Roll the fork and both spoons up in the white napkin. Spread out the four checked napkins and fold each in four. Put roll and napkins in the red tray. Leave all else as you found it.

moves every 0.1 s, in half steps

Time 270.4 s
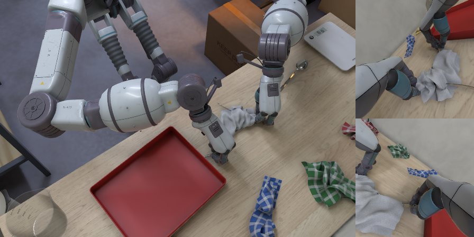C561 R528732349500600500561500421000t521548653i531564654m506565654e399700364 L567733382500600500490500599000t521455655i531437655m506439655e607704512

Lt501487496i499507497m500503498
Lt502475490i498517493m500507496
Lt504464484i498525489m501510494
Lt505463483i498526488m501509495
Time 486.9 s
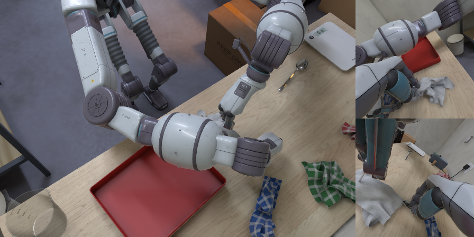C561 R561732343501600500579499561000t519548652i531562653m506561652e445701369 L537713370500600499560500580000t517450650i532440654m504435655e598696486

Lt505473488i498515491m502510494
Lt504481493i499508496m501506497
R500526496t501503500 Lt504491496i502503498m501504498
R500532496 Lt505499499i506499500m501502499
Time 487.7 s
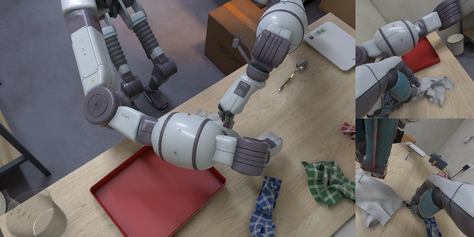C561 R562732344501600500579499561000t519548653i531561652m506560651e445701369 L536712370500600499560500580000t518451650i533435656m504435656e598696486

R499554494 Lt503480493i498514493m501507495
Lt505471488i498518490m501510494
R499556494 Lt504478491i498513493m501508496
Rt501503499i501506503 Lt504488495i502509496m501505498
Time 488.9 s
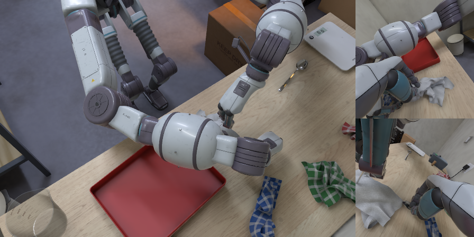C561 R562733344501600500579499561000t519546652i530559652m506559651e446702370 L536712371500600499560500580000t519448650i532438655m505436654e598696486

Lt504474489i497518491m501509495
L503506494t503485493i496510495m501506496
Lt502496498i498502499m501504498
L501506494502500500500t502503501i502499501m502502500
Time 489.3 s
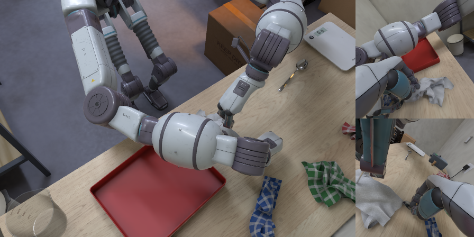C561 R562733344501600500579499561000t519546652i531559652m506559651e446702370 L536712371500600499560500580000t518439647i531442652m504436654e598696486

L500508496t500511503i501493503m501500501
Ri502508503 L500508496t500511503i501493503m500499501
L500508496t499511502
Rt500503499 L498506496
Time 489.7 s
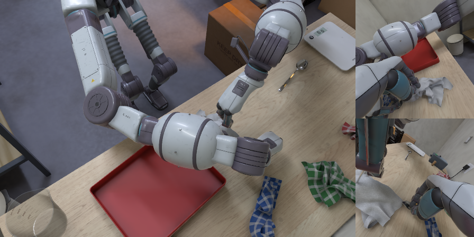C561 R562733344501600500579499561000t519546652i531559651m507558650e445702370 L535712371500600500560500580000t518446649i533437655m504435655e598696486

L498506498e504492504
L498506498t501492498i499506498m501504498
Rt500503499 L496506498t504479493i498514494m502508496
L494506497t505471489i497520490m502511494
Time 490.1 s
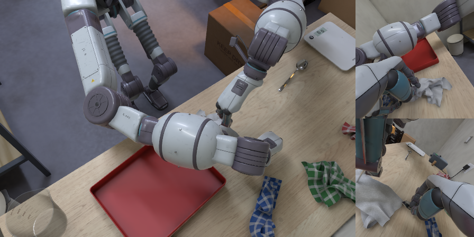C561 R562733344501600500579499561000t519546652i531559651m507558650e445702370 L535712372500600500560500580000t518445648i533440654m504436655e599695487

L492506499t504481493i498512494m502508496
Rt500503499i501509504 L492506501t504490496i501507497m501506497
L492506501t504498499i504503499m501504498
L490506501t501506501i499495502m501502499
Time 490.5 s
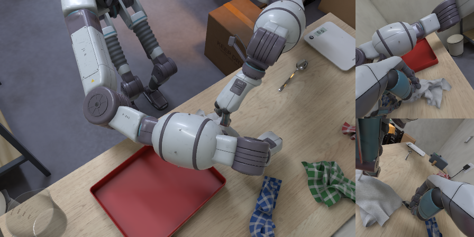C561 R562733344501600500579499561000t519546652i531559651m507557649e445702370 L534713373500600500559500580000t518440647i534443652m504434655e599696487

L492504501t500510503m501503500
Rm499508505 L494504501500502500500i500494503m502502500
Rt500503499 L492504501i501496502m502503498
L490506501t502500500i500502499m502507497
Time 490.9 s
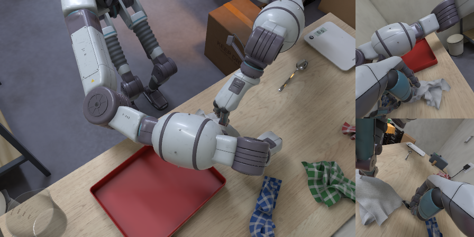C561 R561733344501600501579499561000t519546652i531558651m506557649e445702370 L533713373500600500559500581000t518450650i533435656m503431657e599696487

Rt501503499 L490504501t503486495i498510495m502510495
L488504503t505474490i497517492m503516493
L486504503t505475489i497519492m503515492
Rt500503499 L486502503t503488495i496510496m503512494
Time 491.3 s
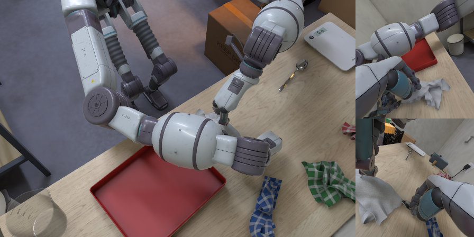C561 R561733344500600501579499561000t519545652i531558651m506556649e445702369 L533713374501600500559500581000t519437646i534446651m503434656e599696488

L486502503t503496499i497506498
L486502503t506485493i499517492m504515492
Li495513493
L485502505t506484492i497516491
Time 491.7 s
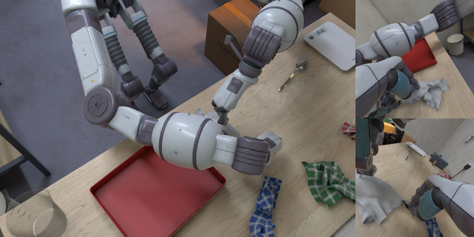C561 R561733344500600500579500561000t519545652i531558651m507556648e445702369 L532713374501600500559500581000t516439647i529444652m503433657e599696488

Lt508482492i500517491
L488502503502504502500
Rt501503499 Lt509481492
hold
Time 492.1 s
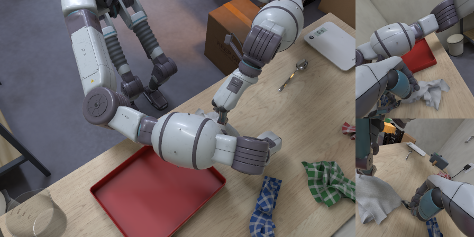C561 R561733344500600500579500561000t519545652i531557651m507555648e445702369 L532713374500600501559499581000t515438647i529446652m503432657e599696488

L488504501t509482492
Li499516492
Rt500503499
hold
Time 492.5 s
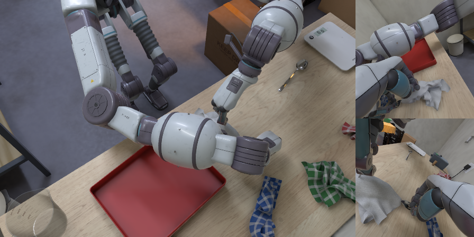C561 R561733344500600500579500561000t519544652i531557651m507555647e445702369 L532713374500600500559499581000t516437647i530445652m503432657e599696488

Ri502511504
Rm498511507
hold
Rt501506499i501509504m499511507
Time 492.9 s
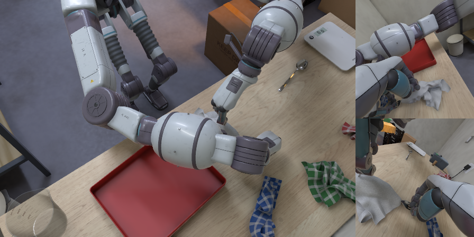C561 R561733345501600500579500561000t519544652i531557650m506554647e444702369 L532713375500600500559499581000t516437648i530445652m503432657e599696488

Rt502519494i500500501m499507505
R503554486500500502500t504532488i499492497m500503504
Rt505536485i499489495m500501503
Rt505535486i498489495
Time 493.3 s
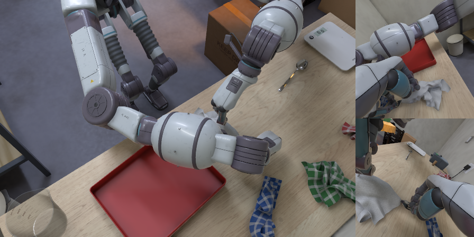C561 R561733344501600499579500561000t521549652i534556650m507554646e444702369 L532713375500600501559499581000t516437648i530445652m503432657e599696488

Ri496491496
Rt504533486
hold
Ri494491496
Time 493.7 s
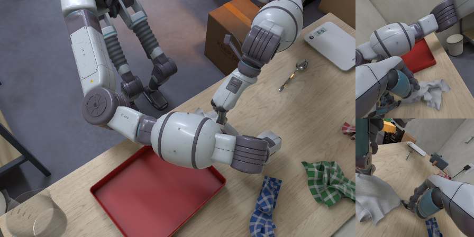C561 R561733344501600499579500561000t521550652i535555650m507554647e444702369 L531713375500600501559499581000t516438648i530445652m503432657e599696488

Rt504533485
Ri495489495
Rt506534485i499485493
hold
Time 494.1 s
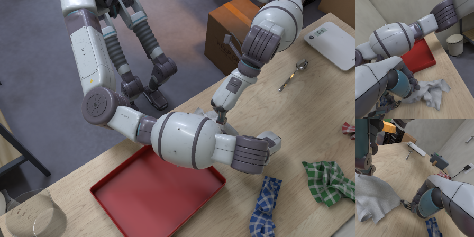C561 R561733344501600499579500561000t520549653i528558652m507554648e444702369 L531713375500600501559499581000t516438648i530445652m503432657e599696488

Rt506535485
hold
hold
hold
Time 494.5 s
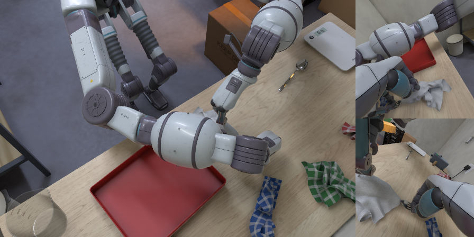C561 R561733344501600499579500561000t520549653i528558652m507554648e444702369 L531713375500600501559499581000t516438648i530445652m503432657e599696488

hold
hold
hold
hold
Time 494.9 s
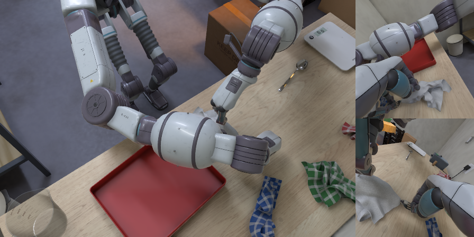C561 R561733344501600499579500561000t520549653i528559652m507554648e444702369 L531713375500600501559499581000t516438648i530445652m503432657e599696488

hold
hold
hold
hold
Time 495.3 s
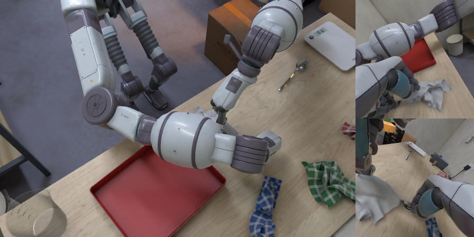C561 R561733344501600499579500561000t520549653i528559652m507554648e444702369 L531713375500600501559499581000t516438648i530445652m503432657e599696488

hold
hold
hold
hold
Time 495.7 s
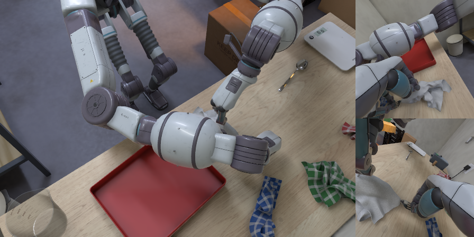C561 R561733344501600499579500561000t520549653i528559652m507554648e444702369 L531713375500600501559499581000t516438648i530445652m503432657e599696488

hold
hold
hold
hold
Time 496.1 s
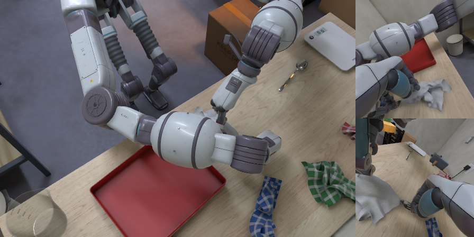C561 R561733344501600499579500561000t520549653i528559652m507554648e444702369 L531713375500600501559499581000t516438648i530445652m503432657e599696488

hold
hold
hold
hold
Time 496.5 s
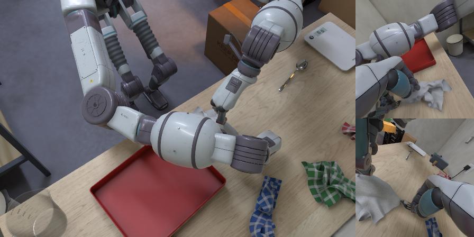C561 R561733344501600499579500561000t520549653i528559652m507554648e444702369 L531713375500600501559499581000t516438648i530446652m503432657e599696488

hold
hold
hold
hold
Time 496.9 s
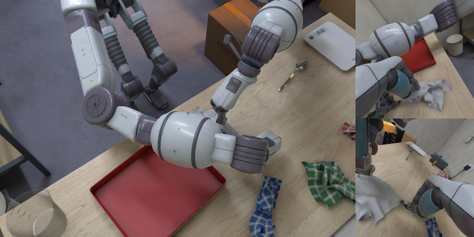C561 R561733344501600499579500561000t520549653i528559652m507554648e444702369 L531713375500600501559499581000t516438648i530446652m503432657e599696488

hold
hold
hold
hold
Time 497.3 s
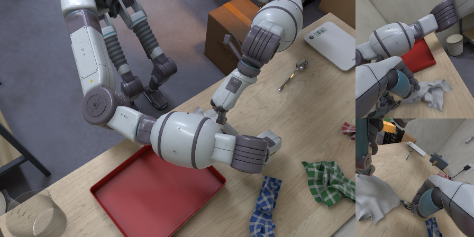C561 R561733344501600499579500561000t520549653i528559652m507554648e444702369 L531713375500600501559499581000t516438648i530446652m503432657e599696488

hold
L494502497
hold
hold
